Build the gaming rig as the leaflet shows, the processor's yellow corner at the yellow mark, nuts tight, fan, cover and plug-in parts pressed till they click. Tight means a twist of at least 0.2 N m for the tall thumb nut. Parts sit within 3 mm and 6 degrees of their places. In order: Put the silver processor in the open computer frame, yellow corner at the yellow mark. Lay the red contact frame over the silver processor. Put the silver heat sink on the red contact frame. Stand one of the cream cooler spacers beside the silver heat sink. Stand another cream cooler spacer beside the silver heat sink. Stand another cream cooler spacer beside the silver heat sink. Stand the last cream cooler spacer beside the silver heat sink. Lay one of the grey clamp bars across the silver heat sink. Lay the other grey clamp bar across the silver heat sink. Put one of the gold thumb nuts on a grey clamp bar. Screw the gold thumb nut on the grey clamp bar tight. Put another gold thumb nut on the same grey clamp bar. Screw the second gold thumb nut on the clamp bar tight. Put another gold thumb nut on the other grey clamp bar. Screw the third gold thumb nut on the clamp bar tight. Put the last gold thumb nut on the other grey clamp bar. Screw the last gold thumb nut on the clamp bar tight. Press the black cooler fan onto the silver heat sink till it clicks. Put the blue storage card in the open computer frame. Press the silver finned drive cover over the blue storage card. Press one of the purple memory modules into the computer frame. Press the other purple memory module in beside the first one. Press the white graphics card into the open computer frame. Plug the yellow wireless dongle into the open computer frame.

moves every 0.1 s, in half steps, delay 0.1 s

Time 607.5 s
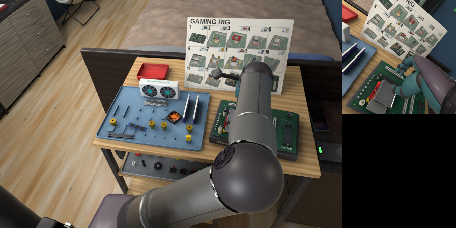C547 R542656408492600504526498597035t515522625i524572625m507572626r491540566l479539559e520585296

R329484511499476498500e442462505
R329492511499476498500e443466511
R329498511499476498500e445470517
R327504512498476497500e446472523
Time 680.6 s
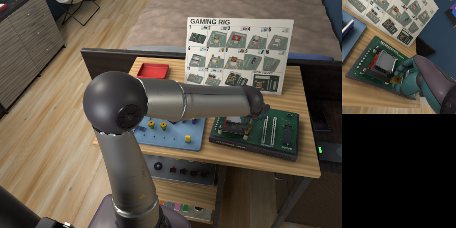C547 R549664385505600495547502588016t515529624i523560625m507561625r490543556l478541551e472569321

R501512497
R501510497
hold
hold
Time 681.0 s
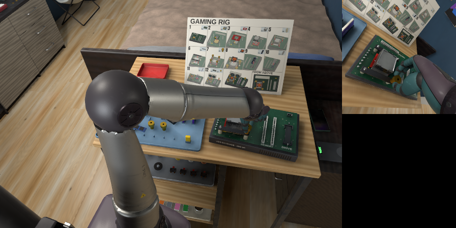C547 R550666385505600495547502588016t515529624i524560624m507561625r490543556l478541551e472569322

hold
R499504498500526500500
R501504497501550502500
R500504500501572502500
R502504499501578502500
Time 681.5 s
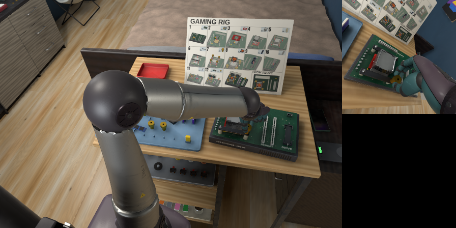C547 R550666385504600495556502583016t515530624i524560624m507561625r490543556l478541551e471569322

R502504499500582500500
R502504499497588499500
R502504499497598499500
R502504499499610498500
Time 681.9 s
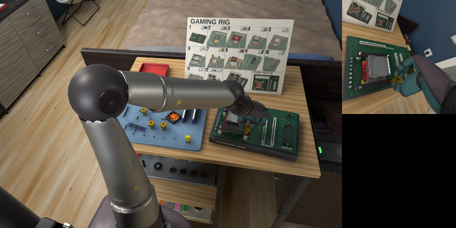C547 R550666385501600494587502549016t515529624i524559624m507561625r490543556l478541551e461571331

R502502496499616498500
R502502496499618498500
R502504496500620500500i499497499
R502504496500608500500
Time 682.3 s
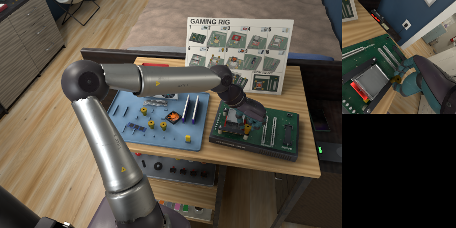C547 R550666385497600494599502488016t515529624i524559624m507561625r490543556l478541551e446587357

R501504497500574500500
R501504497498538501500
hold
hold
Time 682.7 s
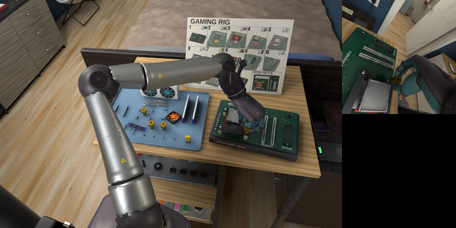C547 R550666385495600496582502443016t514529624i524560624m507561625r490543556l478541551e446600371

hold
R499500498t502514496
R499496498502492499500t501506499i500498500m499495498
R496484498507452496500t500499500i500501500m500501500
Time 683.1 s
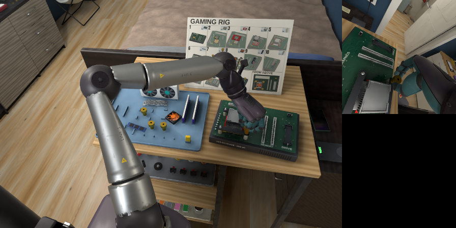C547 R550666385495600496581502442016t515529624i524560624m507561625r490543556l478541551e446601371

R492474495512406493500t500497500i500502500m500503500
R492472495512376493500t499496500i500504500m501504500
R494478494509370495500
R500490496502382496500t500499500i500504500m500503500r500498502l500499501
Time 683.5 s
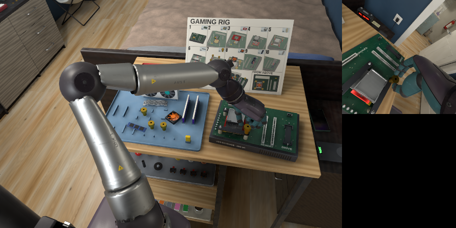C547 R549662385499600500599501488023t515526624i524563625m507565625r490543556l478541551e443587356

R501496497502398499500i500503500m499502500r500498504l500499503
R501498497502412499500i500503500m499502500r500498507l501497504
R501498497502420499500l501499505e587464393
R501496497502424499500r500500502
